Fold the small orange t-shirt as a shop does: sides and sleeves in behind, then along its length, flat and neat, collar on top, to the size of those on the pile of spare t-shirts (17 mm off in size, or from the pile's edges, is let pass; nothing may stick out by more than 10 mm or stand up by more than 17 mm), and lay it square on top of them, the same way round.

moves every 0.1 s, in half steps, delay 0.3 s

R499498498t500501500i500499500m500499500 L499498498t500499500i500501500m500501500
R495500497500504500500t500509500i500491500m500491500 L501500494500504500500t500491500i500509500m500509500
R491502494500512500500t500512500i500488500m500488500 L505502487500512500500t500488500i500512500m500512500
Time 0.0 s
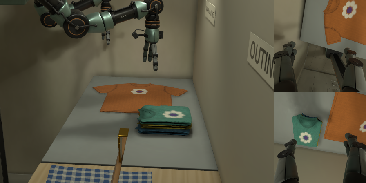C519 R517598614500600500481500598126t500425646i512574647m488574647e442555593 L461598736500600500519500402126t500575645i512426647m488426647e387565725

R486506490500518500500t500511500i500489500m500489500 L511504480500518500500t500489500i500511500m500511500
R485508488500522500500t500508499i500490499m500490499 L514506479500522500500t500491500i500511500m500511500
R483508487500524500500t500507500i500489500m500489500 L515508475500524500500t500493500i500511500m500511500
R482508489500526500500t500506500i500489500m500489500 L515508475500526498500t500494500i500511500m500511500
R482510489500528500500t500506500i500488500m500488500 L517510473500528498500t500494500i500511500m500511500
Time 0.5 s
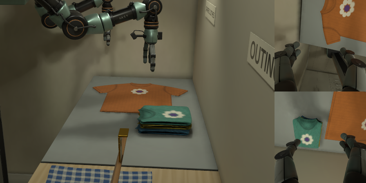C519 R516599613500600500490500600107t500437646i512561647m488561647e441556593 L463599734500600500510500400108t500563646i512438647m488438647e389566722

R480512489500530500500t500507500i500489500m500489500 L519510474500530500500t500494500i500511500m500511500
R481510487500532500500t500508500i500489500m500489500 L520510470500532500500t500493500i500511500m500511500
R479512486500532500500t500508500i500488500m500488500 L523510469502532500500t500492500i500512500m500512500
R479512486500534500500t500508500i500488500m500488500 L523512467502534500500t500491500i500512500m500512500
R477514486500536500500t500509500i500489500m500489500 L523512467500536500500t500491500i500512500m500512500
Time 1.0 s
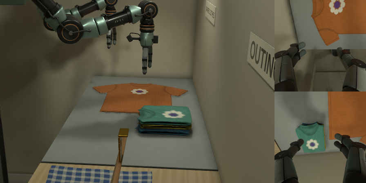C519 R511602611500600500515500599081t500447646i512545647m488545647e436560591 L468602727500600499485499401082t500554646i512454647m488454647e393568714

R477512486500536500500t500509500i500495500m500495500 L523512467500536498500t500491500i500505500m500505500
R474512487500536500500t500509500i500496500m500496500 L523512465500536498500t500491500i500505500m500505500
R474514487500538500500t500512500 L523514465500538500500t500489500
R475514485500538500500t500503499i500495499m500495499 L525514465500538500500t500497499i500504499m500504499
R475514483500538500500t500511498i500489498m500489498 L527514466500538500500t500489498i500510498m500510498
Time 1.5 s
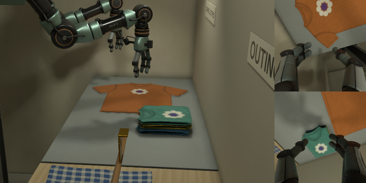C519 R506606607500600500546500589055t500459646i512531647m488531647e431564590 L475606719500600500454500411055t500541646i512469647m488469647e399569704

R475514485500538500500t500502500i500498500m500498500 L526514463500538498500t500498499i500501499m500501499
R475514485500538500500t500510498i500496499m500496499 L526512463500538498500t500490498i500505499m500505499
R475514485500540500500t500500501i500505501m500505501 L526512463500540500500t500500501i500495501m500495501
R475514485500538500500 L525514465500540500500
R475514485500538500500 L523514465500538500500
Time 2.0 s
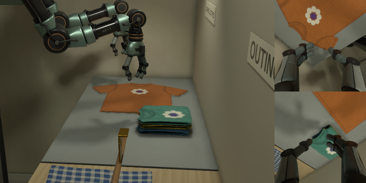C519 R500610604500600500573500568037t500470645i512524646m488524646e425568587 L482610710500600500427500432038t500530645i512475646m488475646e405568695

R477514486500538500500t500498500 L523512465500536500500
R477514486500536500500t500499500 L523512467500536498500
R476514488500534500500i500501500m500501500 L523512469499536498500
R478512488500534500500 L522512471500534500500
R478510490500534500500 L520512470500532500500
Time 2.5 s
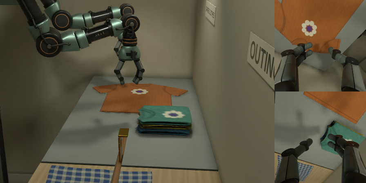C519 R494614600500600500592500538041t500470645i512528647m488528647e418572585 L489614701499600500408499461042t500530646i512471647m488471647e411566688

R480510489500532500500 L522510471500532498500
R480510489500528500500 L519510474500530500500
R482510489500528500500 L519508476500528500500
R482510489500526500500 L516508477500526500500
R484508492500524500500 L514508479500524498500
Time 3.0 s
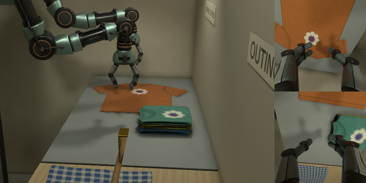C519 R489617597500600500599500511042t500470645i512529647m488529647e413574582 L495617694500600500401500489042t500530646i512471647m488471647e416562683

R484508492500522500500 L511508480499522498500
R485506494500520500500 L511506482498520500500
R491502496500514500500 L507502487500514500500
R494500499 L502500492
hold
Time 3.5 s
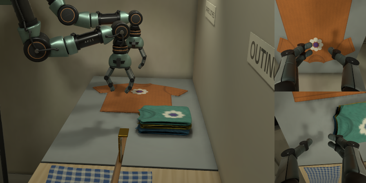C519 R485621595500600500599500487042t500470645i512529647m488529647e408575580 L500620688500600500401500514042t500530646i512471647m488471647e420559681

hold
hold
L498498501
hold
R496498501
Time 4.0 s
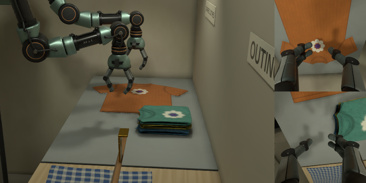C519 R484621594500600500598500482042t500470645i512529647m488529647e407576579 L501621686500600500402500518042t500530646i512471647m488471647e422558680

hold
hold
R498496500
B499505504
B498518513
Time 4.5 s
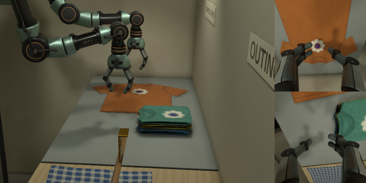C519 R484621594500600500598500482042t500470645i512529647m488529647e407576580 L501621686500600500402500518042t500530646i512471647m488471647e422558680

R497498503 B496534524
B495546531
B494550534
B494544530
B496530521
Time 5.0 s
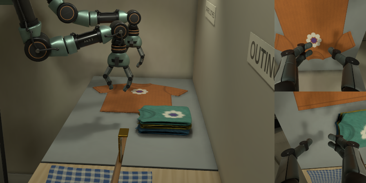C519 R483621607499600501599501487042t500470645i512529647m488529647e406576588 L496621700500600501401499513042t500530646i512471647m488471647e418558689

B498513510
hold
hold
hold
hold
